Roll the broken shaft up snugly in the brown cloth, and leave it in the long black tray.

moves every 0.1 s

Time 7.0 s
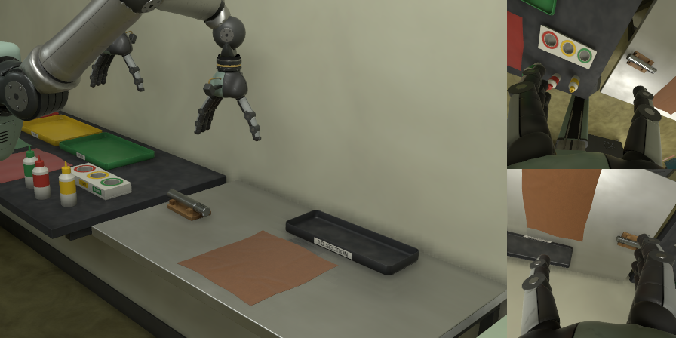C520 R486612644500600500411500545126t500425645i523574647m500574647r477574647e443523582 L403603726499600500590501456126t500576645i523426647m500426647r477426647e327521697

R498499499 L498499499
hold
R499499498
R499500497501499500500
R499501495501498501500
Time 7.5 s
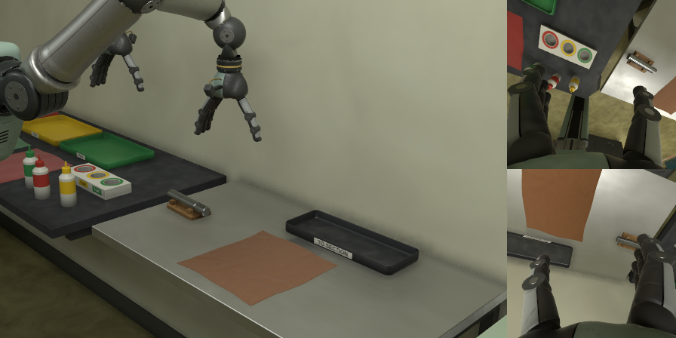C520 R486612643499600501410499544126t500425645i523574647m500574647r477574647e443523581 L403603726499600500590501456126t500576645i523426647m500426647r477426647e327521697

R499503492502498501500
R499505490502498501500
R499506489503497502500
R499507489503495502500e504512487
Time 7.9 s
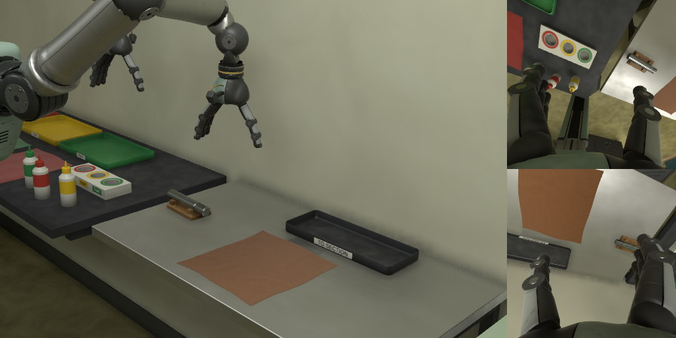C520 R486615639497600505408495540126t500425645i523574647m500574647r477574647e444525577 L403603726499600500590501455126t500576645i523426647m500426647r477426647e327521697

R498509488503494502500e505514485
R497511488503494502500e504514485
R495513489504493503500e505517484
R493516490505492504500e505520483
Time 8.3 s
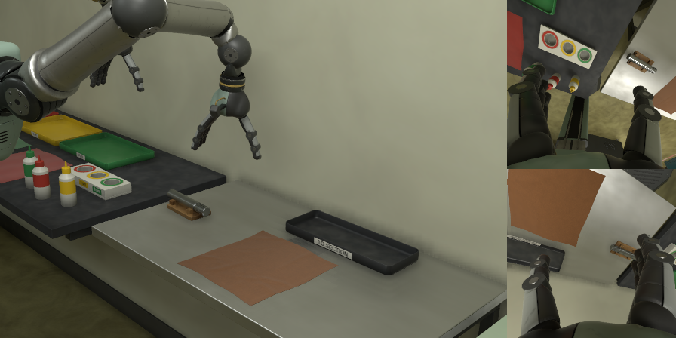C520 R485620635493599509405490531126t500425645i523574647m500574647r477574647e445532569 L403603726499600500590501456126t500576645i523426647m500426647r477426647e327521697

R492518491506491504500e505522483
R490520494506489503500e506524484
R487521497506488503500e507526486
R485522501507487504500e508528488
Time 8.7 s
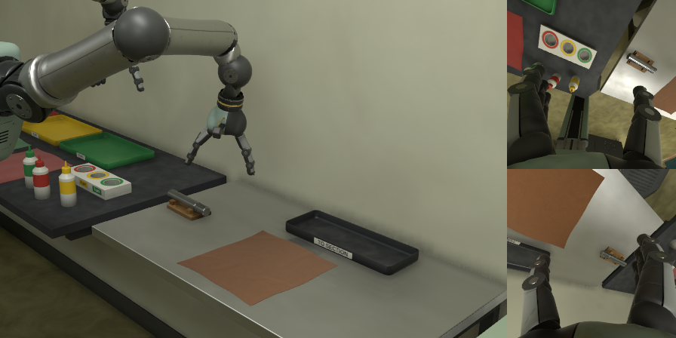C520 R481629633485598516403483514126t500425645i523574647m500574647r477574647e447542561 L403602726499600500590501456126t500576645i523426647m500426647r477426647e327521697

R482523505508484504500e509531490
R480523508508483503500e510532493
R477524512509482503500e511535497
R475523517510480503500e511534499
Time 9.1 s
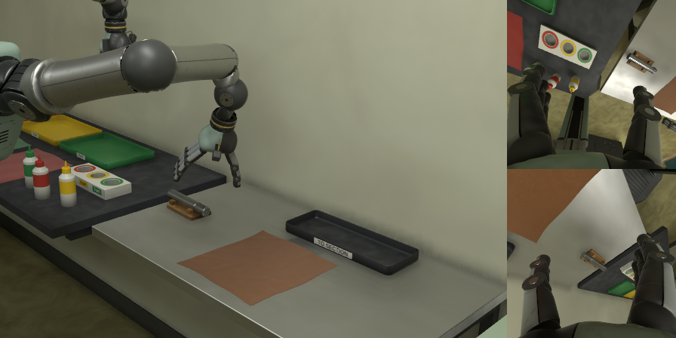C520 R471641638473593524404477483126t500425645i523574647m500574647r477574647e451556557 L403603726499600500590501456126t500576645i523426647m500426647r477426647e327521697

R473521520510478502500e512533504
R472519523510477501500e513531509
R470516525511476500500e512530512
R468514527511475500500e513528516
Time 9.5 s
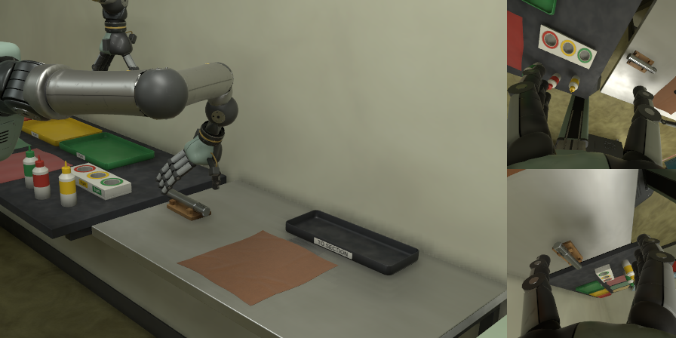C520 R459649649463589527417482447126t500425645i523574647m500574647r477574647e456569560 L403603726499600500590501456126t500576645i523426647m500426647r477426647e327521697

R467511528511474499500e514525519
R467508528511473497500e513522524
R468505528511472496500e513517526
R469503526511472496500
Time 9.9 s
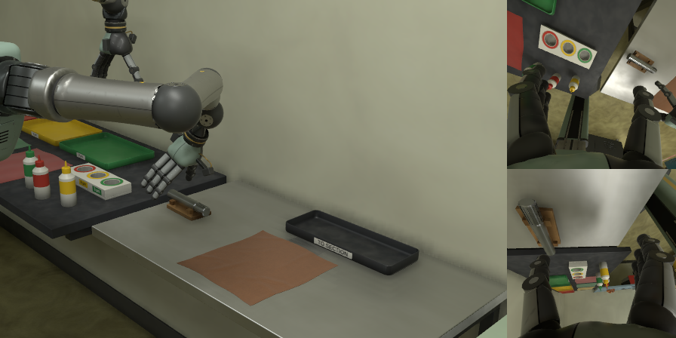C520 R445652661456586524447496416126t500425645i523574647m500574647r477574647e461578569 L403602726499600500590501456126t500576645i523426647m500426647r477426647e327521697

R470502524511472495500
R473499522510472494500e510507528
R475497519510472493500e509498531 Le503502500
R478496517509472492500e508493530
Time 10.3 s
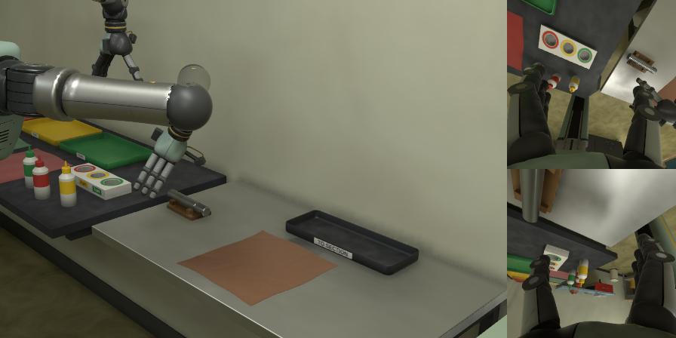C520 R435652670455588518486513402126t500425645i523574647m500574647r477574647e466581582 L403603726499600500590501456126t500576645i523426647m500426647r477426647e327521697

R480496515508472491500e508491531
R483495512507473490500e505487530
R487494509507474490500e504484525
R491494507506475490500e502485525
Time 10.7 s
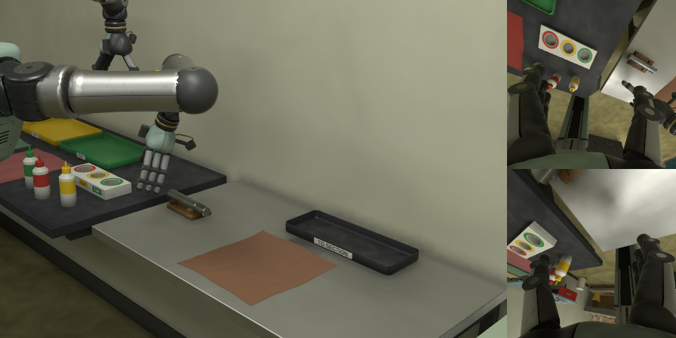C520 R429651675462592511525522405126t500425645i523574647m500574647r477574647e468575594 L403603726499600500590501455126t500576645i523426647m500426647r477426647e327521697

R494494505505477490500e501483522
R496494504504478490500e499479522
R499493503503479490500e498478520
R502493501502482490500e497479516
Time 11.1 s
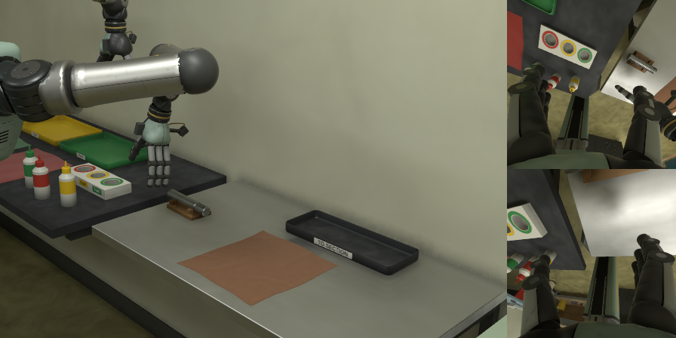C520 R429648677475597505561519423126t500425645i523574647m500574647r477574647e468567603 L403603726499600500590501455126t500576645i523426647m500426647r477426647e327521697

R504492500502483490500e496479514
R505492500502484491500e495480513
R506493499501486492500e495480510
R506493498500487492500e495482509
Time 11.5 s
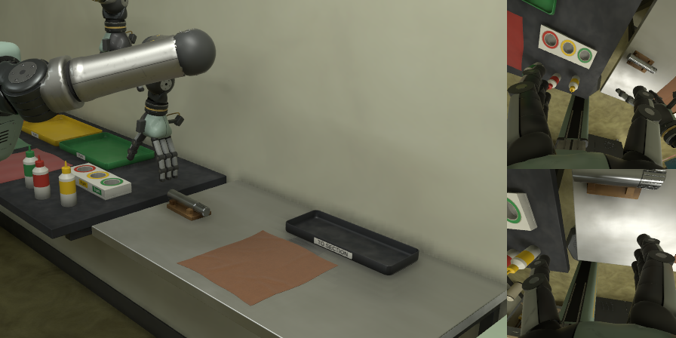C520 R432645676487599502579511440126t500425645i523574647m500574647r477574647e466558607 L403603726499600500590501456126t500576645i523426647m500426647r477426647e327521697

R506493498500489493500e495484508
R506493498500491493500e495485506
R506494498500492494500e495487505
R505495498499493495500e496490506
